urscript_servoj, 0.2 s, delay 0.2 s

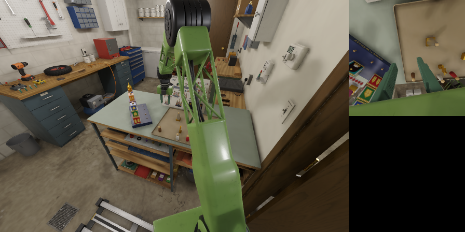R joints -2 35 97 0 48 28, 865 31 164, 0 1 -100, -44 -90 -1, 48. Torso joints 637. Base. Head -14 38. Camera 23 174 691, 77 -20 -61, -25 -97 0
servoj([-0.0361, 0.6069, 1.6946, 0.0070, 0.8358, 0.4922])
rq_move(137)
set_torso([0.637])
set_base([0.000, 0.000, 0.0000])
set_head([-0.2504, 0.6604])

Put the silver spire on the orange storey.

servoj([0.0665, 0.6003, 1.8214, -0.0019, 0.7163, 0.5184])
set_base([0.000, 0.000, -0.0001])
set_head([-0.2519, 0.6601])
